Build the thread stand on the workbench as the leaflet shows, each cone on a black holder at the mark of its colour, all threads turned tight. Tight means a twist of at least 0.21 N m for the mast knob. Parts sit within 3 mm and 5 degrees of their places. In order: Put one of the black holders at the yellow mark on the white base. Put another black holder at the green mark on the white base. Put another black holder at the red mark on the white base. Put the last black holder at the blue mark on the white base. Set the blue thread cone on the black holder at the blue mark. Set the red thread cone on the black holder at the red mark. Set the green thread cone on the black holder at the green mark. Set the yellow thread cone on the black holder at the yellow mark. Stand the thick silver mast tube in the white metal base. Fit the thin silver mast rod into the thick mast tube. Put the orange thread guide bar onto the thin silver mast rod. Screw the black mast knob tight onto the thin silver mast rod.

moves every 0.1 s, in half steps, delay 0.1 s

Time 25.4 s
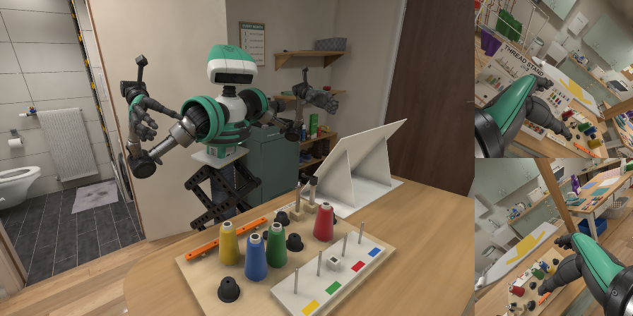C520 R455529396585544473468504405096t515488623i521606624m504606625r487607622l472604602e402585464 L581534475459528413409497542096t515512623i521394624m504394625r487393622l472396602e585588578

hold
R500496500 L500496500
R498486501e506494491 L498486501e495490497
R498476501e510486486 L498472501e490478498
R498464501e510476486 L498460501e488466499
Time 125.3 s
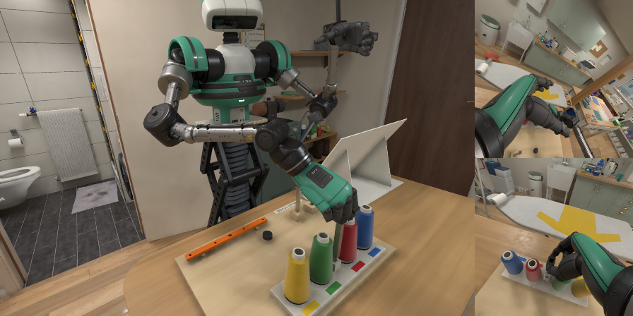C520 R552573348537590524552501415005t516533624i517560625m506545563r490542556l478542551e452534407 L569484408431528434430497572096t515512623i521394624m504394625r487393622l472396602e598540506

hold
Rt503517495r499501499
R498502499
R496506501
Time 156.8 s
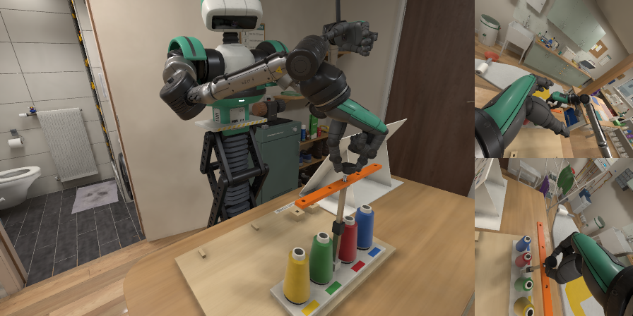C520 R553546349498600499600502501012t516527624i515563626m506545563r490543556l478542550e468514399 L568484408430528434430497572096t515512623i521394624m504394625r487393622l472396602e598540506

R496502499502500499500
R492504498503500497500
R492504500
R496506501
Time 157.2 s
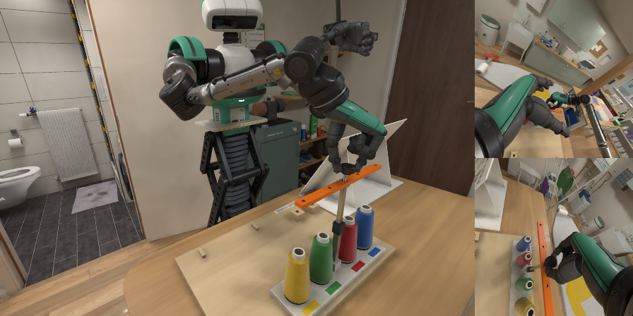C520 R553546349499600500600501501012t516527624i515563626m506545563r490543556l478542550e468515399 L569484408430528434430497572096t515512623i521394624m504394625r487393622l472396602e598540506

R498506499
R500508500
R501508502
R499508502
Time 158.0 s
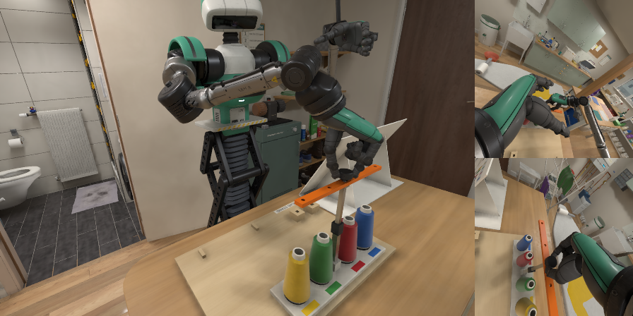C520 R552549349499600500600501501012t516527624i515563626m506545563r490543556l478542550e467517400 L568484408430528434430497572096t515512623i521394624m504394625r487393622l472396602e598540506

hold
Lm500501500
Rt500514496 Li498500500m500515500r500508501l500501501
Li496500500m500547485r500538496l502520507
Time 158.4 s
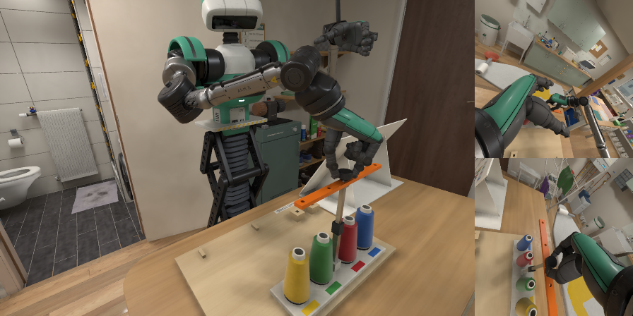C520 R552549349499600500600501501012t516527624i515563626m506545563r490543556l478542550e467517400 L568484408430528434430497572096t515512623i521394624m504394625r487393622l472396602e598540506

Li495500500m501554465r502562471l505552498
Lm502540454r502552451l507562471
Li498500500m502516466r503524452l505539452
Lr501504474l502512465
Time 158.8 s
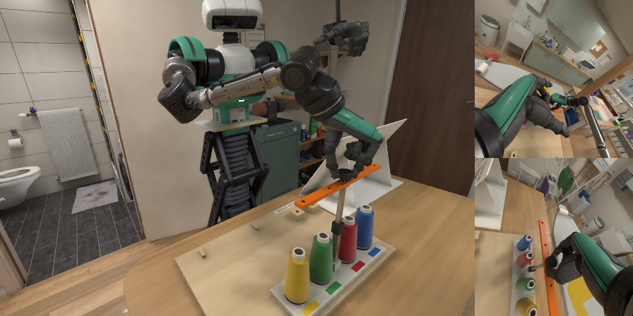C520 R552549349499600500600501501012t515527624i515563626m506545563r490543556l478542550e467517400 L568484408430528434430497572072t515512623i516396624m505454584r490459583l478459587e598540506

Lm501501495l500499484
Lr500500498
L499502498m500500499r500500499l500499497
L493508488503506497500
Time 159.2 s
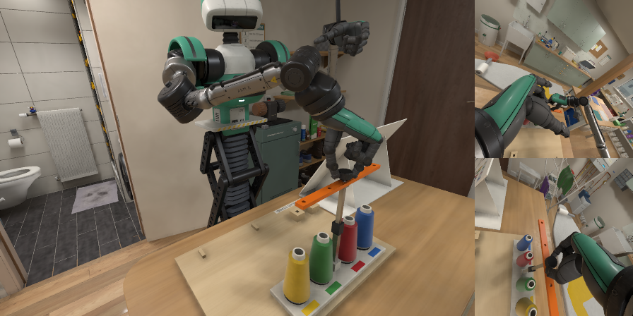C520 R552549349499600500600501501012t515527624i515563626m506545563r490543556l478542550e467517400 L568484408430528434430497572072t515512623i515394624m507456575r490460567l479461561e598540506

L485522471506514493500e510484494
L480538451507520489500e518474494
L482558437510526486500e522466494
L490576429512528487500e527458491
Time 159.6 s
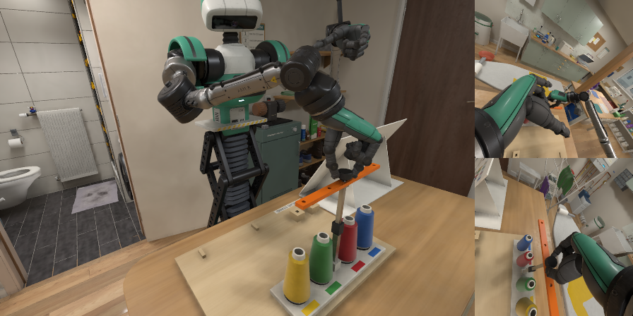C520 R552549349499600500600501501012t515527624i515563626m506545563r490543556l478542550e467517400 L565491401426535443439498579072t515512623i515394624m506456574r490460566l478461560e601535504

L508590425512524487500e529452493
L532600428510516486500e528450495
L561600436508508486500e528448497
L585596446506500487500e525450500
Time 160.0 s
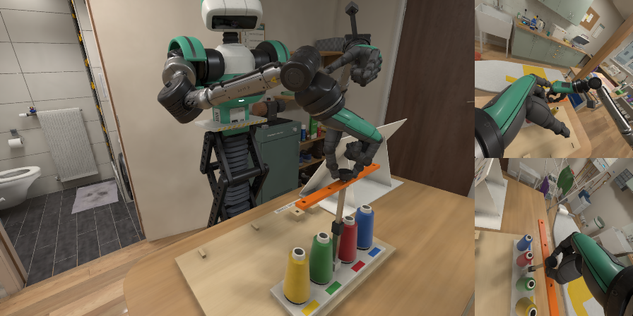C520 R552549349499600500600501501012t515527624i515563626m506545563r490543556l478542550e467517400 L567510386422547459452497588072t515512623i515394624m506456574r490460566l478461560e607525502

L602584459504494486500e522454504
L605566472502488486500e517462505
L591550483501488488500e513472506
R500500500 L564530492500490492500e509480505
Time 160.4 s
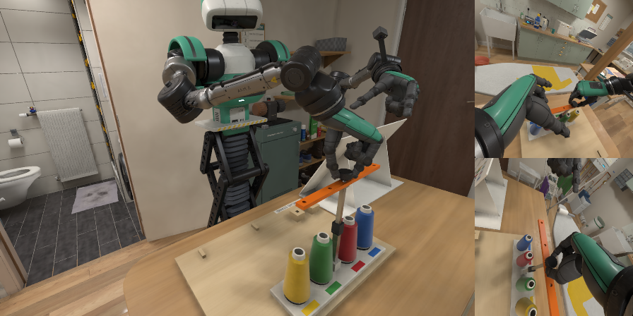C520 R552549349499600500600501501012t515527624i515563626m506545563r490543556l478542550e467517400 L585525378427554458449499586072t515512623i515394624m506456574r490460566l478461560e610519503

L534514497e505488503
hold
hold
hold
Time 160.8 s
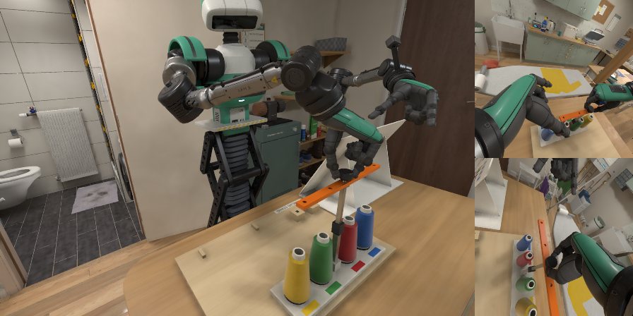C520 R552549349499600500600501501012t515527624i515563626m506545563r490543556l478542550e467516400 L593530376431557455446500584072t515512623i515394624m506456574r490460566l478461560e611516503

L498502499
L493516496t500494502i500505502
L484534491500498500500t500489502i500511502
L473556486t500489501i500511501
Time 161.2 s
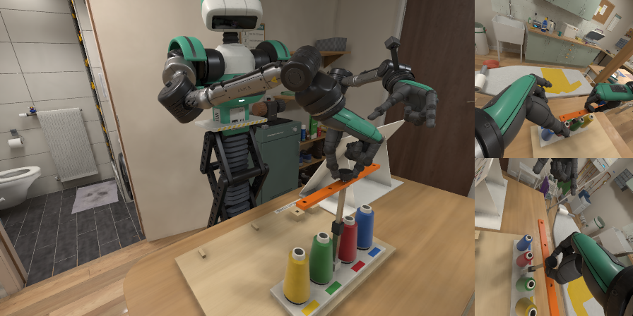C520 R552549349499600500600501501012t515527624i515563626m506545563r490543556l478542550e467516400 L593531376431557455445501584070t515511623i515396624m506456574r490460566l478461560e611516503

L463570482500496500500t500489500i500512500
L462574479t500491499i500510499
L466564481501496498500t500490500i500512500
L470548482t500489500i500512500
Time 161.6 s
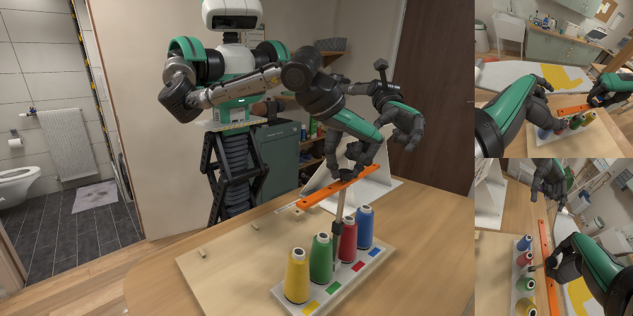C520 R552549349499600500600501501012t515527624i515563626m506545563r490543556l478542550e467516400 L585546372432557453444500583044t515495624i515414625m506456574r490460566l478461560e606523500

L473536485t500489500i500505500
L477526484t500491500i500505500
L477520484t500499500i500505500
L486512490t500490498i501516497m500500498r500500498l501500498
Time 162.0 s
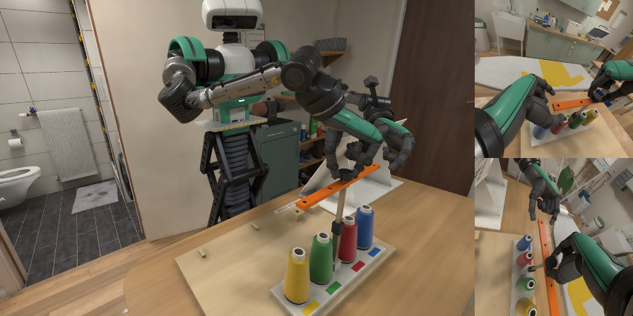C520 R552549349499600500600501501012t515527624i515563626m506545563r490543556l478542550e467516400 L580553369433557453443501582029t515483625i515422625m506456574r490460566l478461560e604526497

L495506497t500498500i500501500m499500500r500499500l501500500
Lt500491499i500506499m500500499r500500499l500500499
Lt500503500i499493501m500500501r500500501l500500501
hold
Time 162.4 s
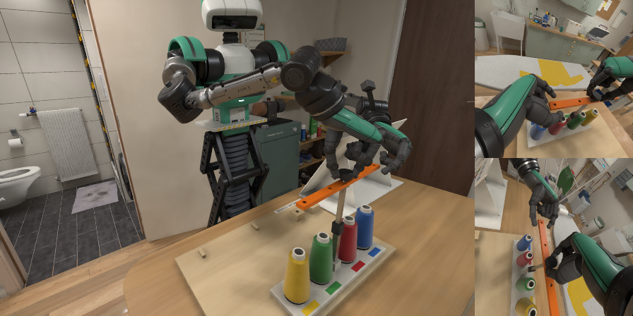C520 R552549349499600500600501501012t515527624i515563626m506545563r490543556l478542550e467516400 L579554368433557453443501582017t515476624i516431624m506456573r490460565l479461559e602526496

Lt500505501
hold
hold
Rt502514497 L497498503t500494500i500504500
L497496505t500493500
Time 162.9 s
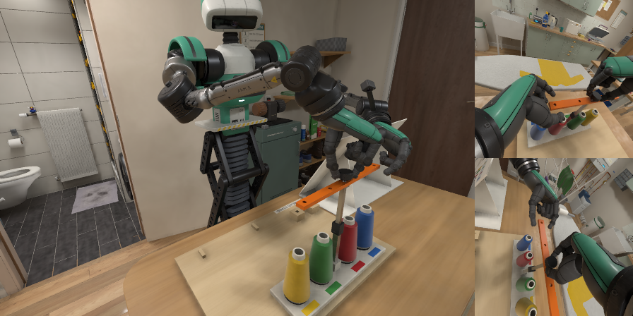C520 R552549349499600500600501501012t515527624i515563626m506545563r490543556l478542550e467516400 L578554368433557453443501582025t515481625i515426625m506456574r490460566l479461560e603526496

Lt500493500
L497498503t500495500i500504501
Lt500495500
Lt500495500i500505500
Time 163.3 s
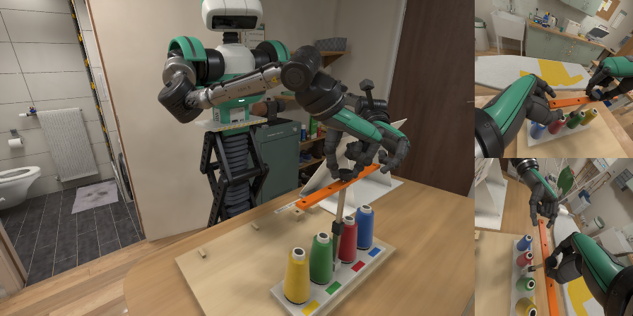C520 R552549349499600500600501501012t515527624i515563626m506545563r490543556l478542550e467516400 L578554369433557453443501582014t515473625i515430626m506456574r490460566l479461560e603526496

Lt500495500i500507500
Lt499495500i500507500
Lt499495500i500507500
Lt500499499i500504499
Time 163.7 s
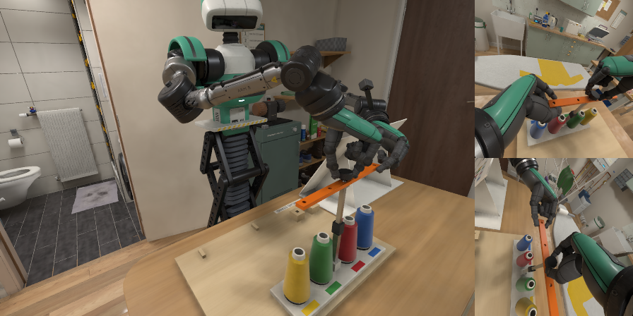C520 R552549349499600500600501501012t515527624i515563626m506545563r490543556l478542550e467516400 L578554369433557453443501582006t515467625i515437626m506456574r490460566l479461560e603526496

Lt501493497i501509497m500500499r500500499l500500499
Lt502486495i503515495m500500497r500500497l500500497
Lt502481494i503517494l501500497
Lm500500497r500500497
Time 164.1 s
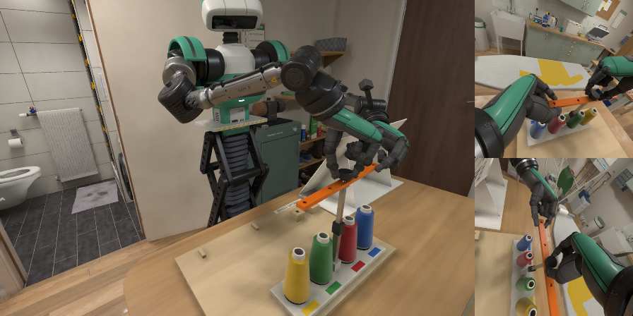C520 R552549349499600500600501501012t515527624i515563626m506545563r490543556l478542550e467516400 L578554369433557453443501582004t515467624i516439626m506456572r490460564l479461558e603526496

R500500500502506501500 L501500498500502500500m500500497r500500497l501499498
R500500500502542501500 L504500493500510500500m500500497l500500498
R499502502499582502500 L507500488500516500500m500500497r500500497l500500498
R499500504500602500500 L510498486500518500500m500500497l500500498
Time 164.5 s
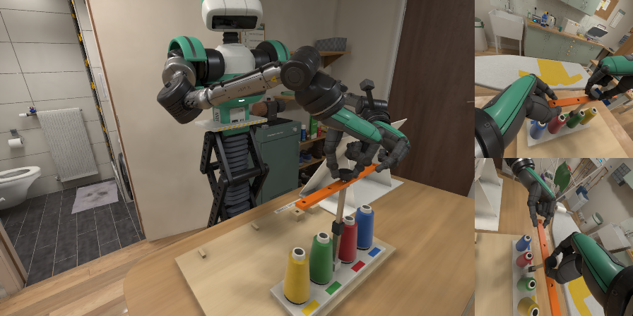C520 R552549349499600501598501481012t515527624i515563625m506545563r490543556l478542550e462519400 L578554368431557456446501584004t515466624i516439626m506456569r490460561l479460555e602526494

R499500504500606500500e482506499 L509496484500520500500m500500497r500499497l500499498
R501502502500606500500 L509498484500520500500
R504502499499606502500 L508498486500520500500m500500497r500499498l500499498
R504500499499606502500 L505500491
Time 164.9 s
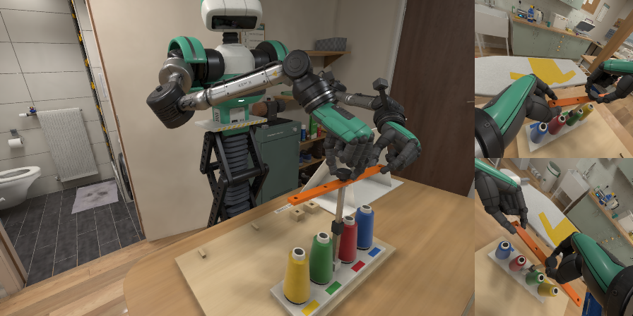C520 R552549349500600501557501418012t514527624i515563625m506545563r490543556l478542550e462520400 L580554365425557466459500591004t515466624i516439626m506456565r490459558l479459553e597526487

R502500499499608502500 L501500496498504499500
R502502501499608504500e592482520 Lm500499499r499499499l500499499
R503502503499606504500
R504500501499602504500t504515496
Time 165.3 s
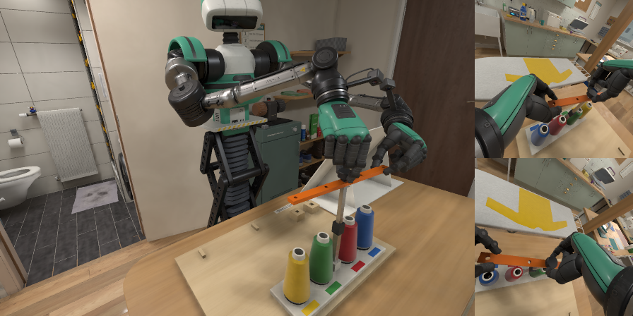C520 R552549349500600501483501401012t513527624i515563625m506545563r490543556l478542550e480517404 L581554364424557468462501593004t516467624i516439626m507455563r490458556l478458551e596525486

R502502499499596502500
R502502501499568502500
hold
R499500504501506502500
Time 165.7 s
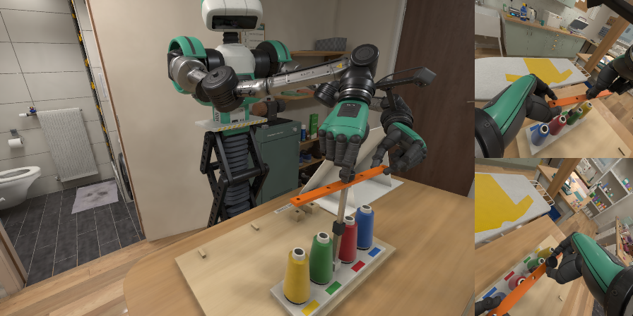C520 R552549349500600500433500426012t514527624i515564626m506545563r490543556l478542550e496511411 L581554364424557468462501592005t516467624i515439626m507455563r490458556l478458551e596526486

hold
hold
hold
Rt504512497i502487496
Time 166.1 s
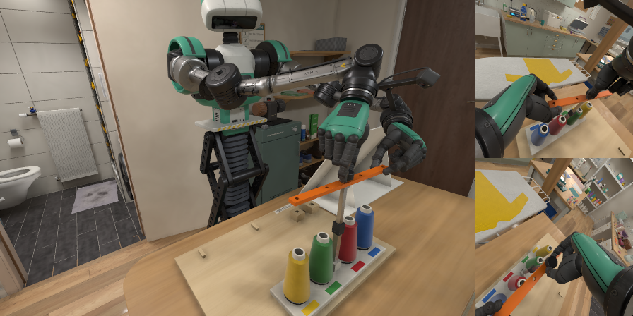C520 R552549349499600500432500427012t514527624i515564626m506545563r490543556l478542550e496511411 L580554364424557468462501592005t516467624i515439626m507455563r490458556l478458551e596526486

Rt502506499i501494499
Rt499500500i500501500
R502502501500496500500t500499500
R502502501500486500500t500498500i500501500
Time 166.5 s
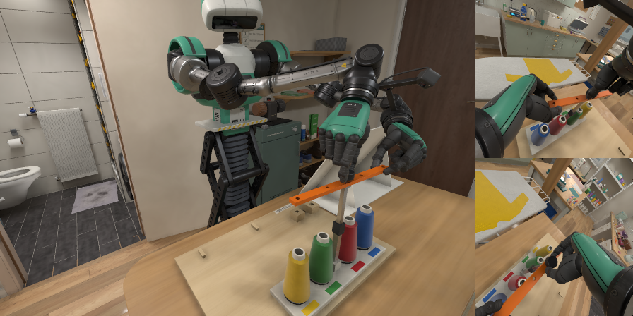C520 R552549350499600500432500426014t514527624i515566626m506545563r490543556l478542550e496511411 L580554364424557468462501592005t516467624i515439626m507455563r490458556l478458551e596526486

R500500500500472500500t500497500i500501500
R499498502501442498500t500496500i500503500
R498498501502412499500t501495500i500506499m500499505r500498503l501499503e402534457
R495500503502398499500t501497500m500500506l500499503
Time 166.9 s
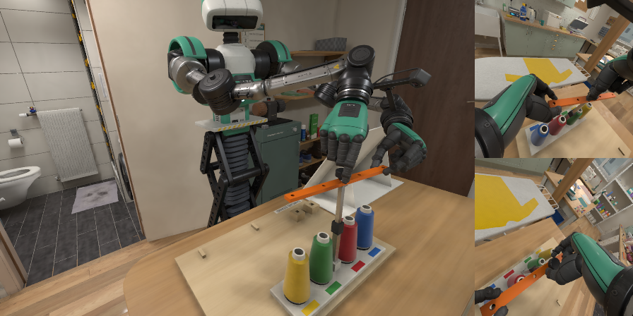C520 R553549349499600500451500413017t514524624i515568626m506545563r490543556l478542550e489515407 L580554364424557468462501593004t516466624i516439626m507455563r490458556l478458551e596526486

R495498503501394498500m500500506r500498507l501498506
R498498501501394498500i500501500m500500506r500500504l500499503 L500498500
R499498502501394498500m500499505r500500503l501498503e421504485
R500498500501394498500r500500502l501499503
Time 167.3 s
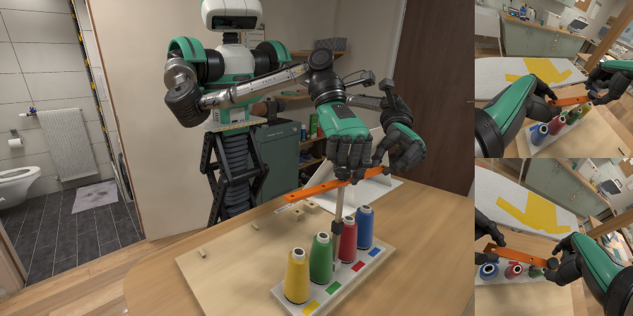C520 R552550350498600501533501406022t515521624i515573625m506544572r490541562l478540556e464520401 L580554364424557468462501593004t516466624i516439626m507455563r490458556l478458551e596526486

R500496500501394498500m500500502r500500502
R499498498501394496500r500500502
R499498496501394496500r500500502l500501501
R500498494501396496500
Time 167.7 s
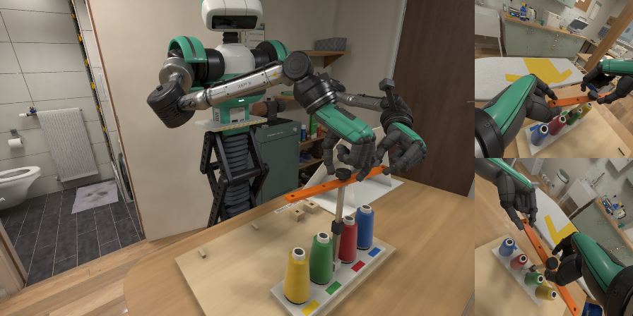C520 R552550350498600500590502456022t515521624i515573625m506543574r490541565l479539559e461519400 L580554364424557468462501593004t516466624i516439626m507455563r490458556l478458551e596525486

R501496496501402498500r500499501
R502498501501436498500
hold
hold
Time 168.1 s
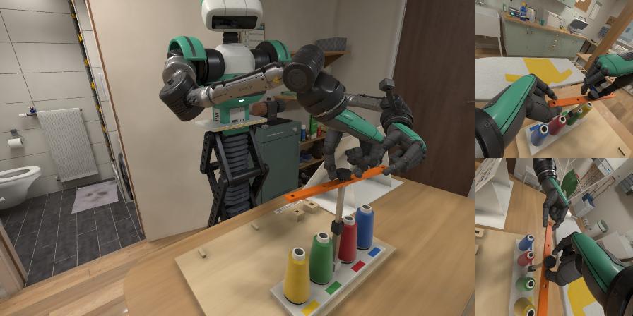C520 R553550349499600500599501511022t515521624i515573625m506543574r490540566l479539559e469515400 L581554364424557468462501593004t516466624i516439626m507455563r490458556l478458551e596525486

hold
R498498499500500500500
hold
hold
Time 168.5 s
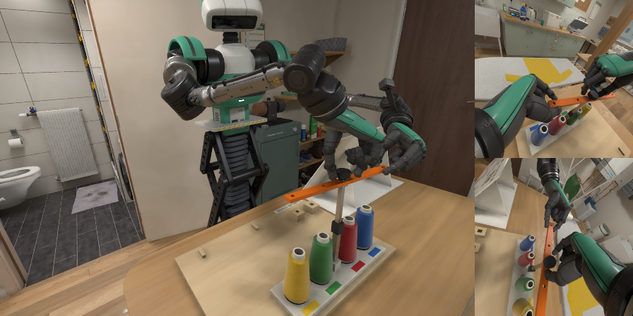C520 R552549350499600500599501511022t515521624i515573625m506543574r490540566l479539559e470514400 L580554364424557468462501593004t516466624i516439626m507455563r490458556l478458551e596525486

R498498501t500504500i500496500
R493498504500502500500
Rt500504500i500496500
Rt500504500i500496500
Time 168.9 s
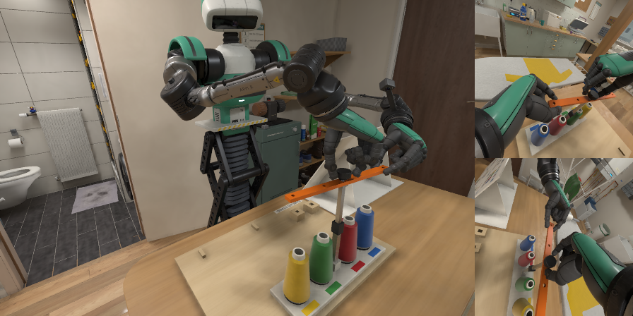C520 R552549350499600500599501511018t515524624i515570625m506543574r490540566l479539559e468515400 L580554364424557468462501593004t516466624i516439626m507455563r490458556l478458551e596525486

R500498500500502500500i500496500
R500498500500504500500t500503500i500495500
R500500500500512500500t500499500i500495500
R500500500500528500500t501505499i501494499
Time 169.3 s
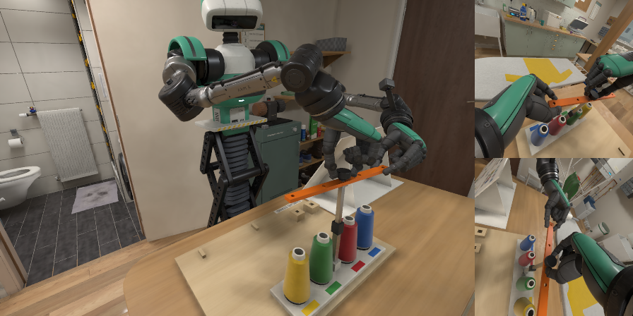C520 R551549350499600500600501509014t515527624i515567626m506543574r490540566l479539559e468515400 L580554364424557468462501593004t516466624i516439626m507455563r490458556l478458551e596525486

R499500502500558500500t502517495i502485495m500500497r500500497l500500498
R499500502500588500500t503528490i504476490
R499498504500602500500t504531488i504473488m500500497r500500497l501500497
R501498502500604500500t505532487i505472487m500500497r500500497
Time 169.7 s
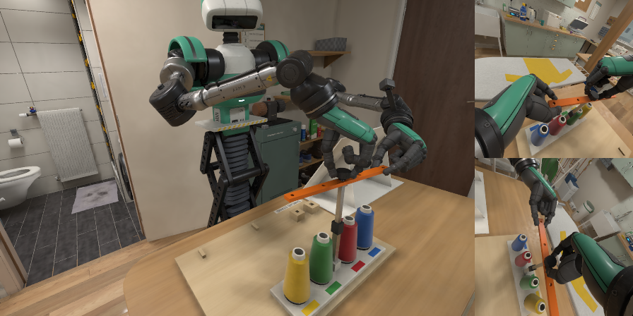C520 R551549350499600500595501470011t514528624i516564625m506544572r490540564l479539558e460519400 L580554364424557468462501593004t516466624i516439626m507455563r490458556l478458551e596525486

R505498503500604500500i502472487m500500497r500500497l501501498e516498500
R506498502499606502500t510531488m500500497r500500497l500500498
R504498499499606502500m500500497r500500497l500500498
R504498499499606502500
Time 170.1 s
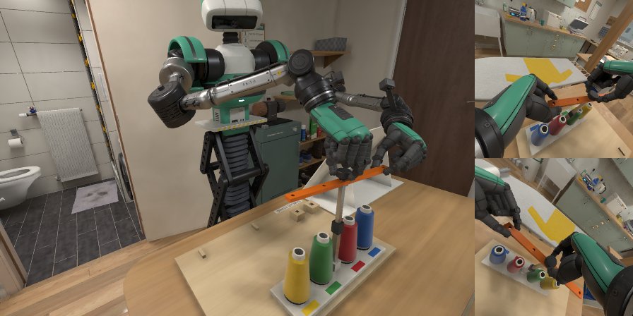C520 R551550350499600501548501412010t511528624i516563625m506544568r490540561l479540555e462519400 L581554364424557468462501592004t515466624i516439626m507455563r490458556l478458551e596525486

R504498501499608502500t509532487m500500497r500501498l500501498
R504498501499606502500e604476528
R504498501499600502500
R502498499501594504500m500501498r500501498l500501498
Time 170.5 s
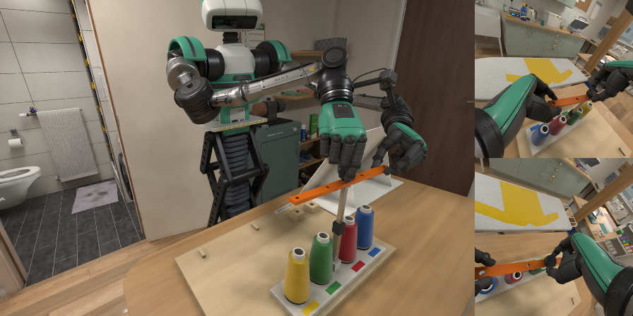C520 R552549349501600500464501407010t515529624i516563625m506544565r490541558l479541552e485516405 L581554364425557468462501592004t516466624i515439626m507455563r490458556l478458551e596525486

R501498502501568504500
hold
Rt503531487r499502499
R498498501500502500500
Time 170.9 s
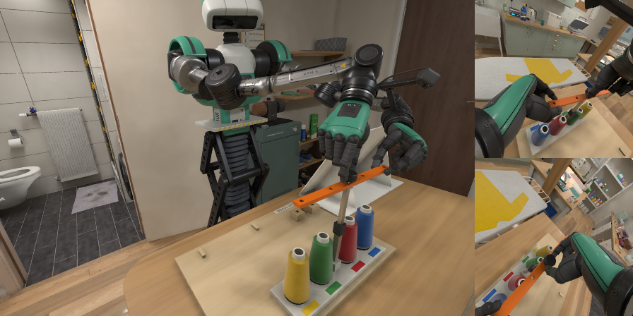C520 R552549349499600500432500427010t517529624i516564625m506545563r490541556l478542551e496511410 L581554364424557468462501592005t516467624i515439626m507455563r490458556l478458551e596525486

hold
R501498502500500500500
Rt502527490i504474489
Rt501513496i502488496
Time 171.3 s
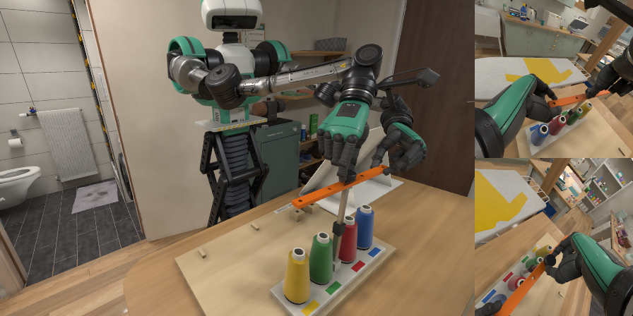C520 R552549349499600500431500427010t517530624i516564625m506545563r490543556l478542551e496511410 L580554364424557468462501592005t516467624i515439626m507455563r490458556l478458551e596525486

Rt500499500i495499499
R500500500500498500500t503498500i492501499
Rt503498500i498500499
R499500502500490500500t502498500i499500500
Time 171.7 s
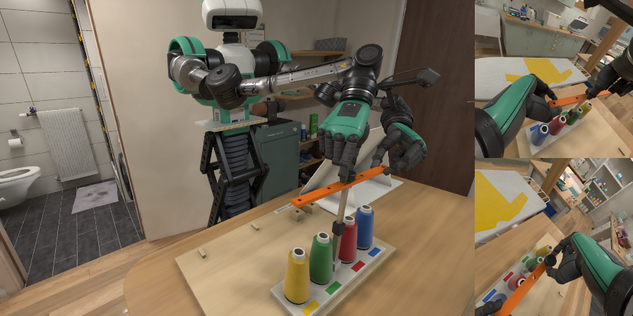C520 R552549349499600500432499427013t515528624i516567625m506545563r490543556l478542551e496511410 L580554364424557468462501592005t516467624i515439626m507455563r490458556l478458551e596525486

R499498502502478501500t502496500i499502500
R499498502502450501500t500494500i499505500m500499505r500498504l500499504e442522470 Lt499482494r500499499
R498498499501420498500t499495501i499506500m500498507r500499504l500499503
R495502503501400498500i500503500m500499507r500498507l501498505
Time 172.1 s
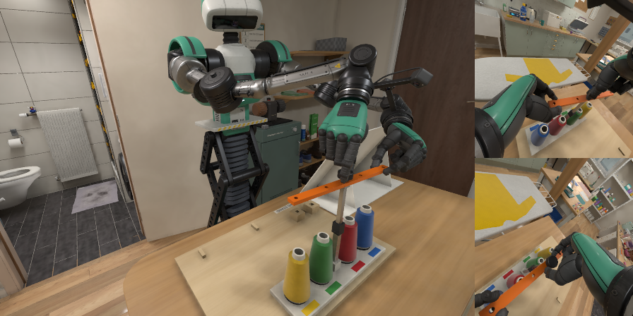C520 R552549349499600500453500412020t517523624i515571625m506544566r490542558l478541553e484515405 L580554364424557468462501593004t515466624i516439626m507455563r490458556l478458551e596526486

R495498503501394498500m500500506l500500503
R498498501501392498500t499500500i500499500r500500504l500500503
R499498502501392498500m500501503r500500502l500500502e416504482
R499498502501394498500t499501500r500500502
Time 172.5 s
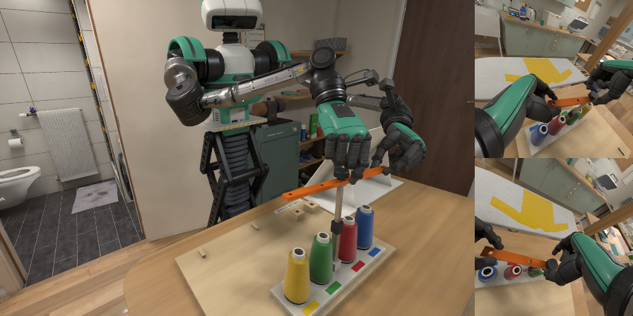C520 R552549350498600500528501404023t516521624i515573625m506543573r490541564l478540557e465519400 L580554364424557468462501593004t514466624i516439626m507455563r490457556l478458551e596526486

R498498499501394498500l501500501
R499498498501394496500r500500501l501500501 Lt503482494
R499498496501394496500
R499498496501394498500l500499501
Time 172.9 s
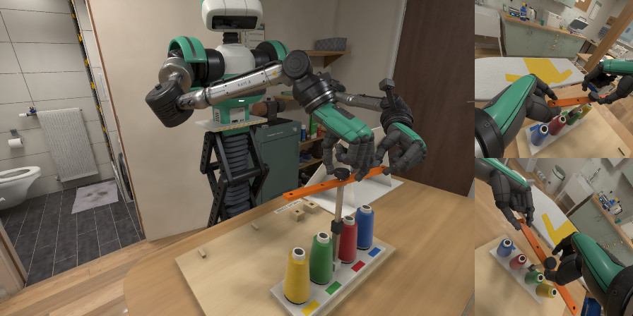C520 R552549350498600500587502451022t515521624i515573625m507544574r490540566l479540558e459518399 L580554364424557468462501592004t515466624i516439626m507455563r490457556l478458551e596526486

R501498496501396498500
R502498499501424496500
R502500501501466498500
R498500501500492500500
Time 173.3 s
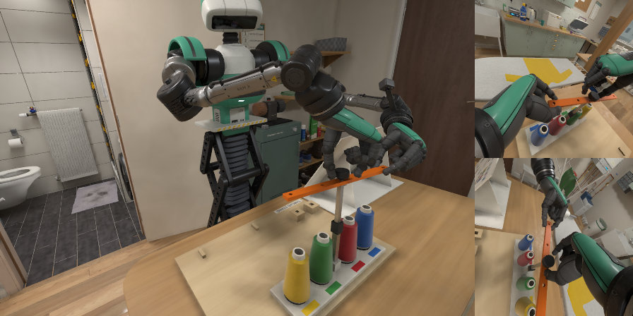C520 R552549350500600500599500511022t515521624i515573625m507544574r490540566l478539559e469514399 L581554364424557468462501593004t515466624i516439626m507455563r490457556l478458551e596526486

R498498501
hold
hold
hold
